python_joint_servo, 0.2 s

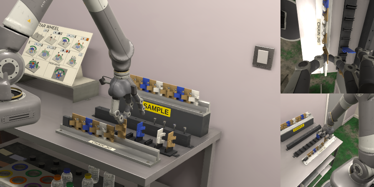R joints 10 24 -2 124 4 29 -42, 525 -76 143, 14 4 -99, 96 22 15, 0, tips 0 -10 175, 30 95 176, 0 10 177, -30 94 176. Torso joints 864. Base. Camera -623 -1369 775, 66 69 -29, 74 -67 8
arm.servo_j([0.174, 0.415, -0.032, 2.164, 0.063, 0.509, -0.730])
arm.gripper.move(0.000)
arm.move_thumb(0.000, -0.010, 0.175)
arm.move_index(0.030, 0.095, 0.176)
arm.move_middle(0.000, 0.010, 0.177)
arm.move_ring(-0.030, 0.094, 0.176)
torso.move(0.864)
base.move(0.000, 0.000, 0.000)

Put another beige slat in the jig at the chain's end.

arm.servo_j([0.175, 0.432, -0.028, 2.166, 0.073, 0.486, -0.725])
arm.move_thumb(0.000, 0.011, 0.164)
arm.move_middle(0.000, -0.024, 0.157)
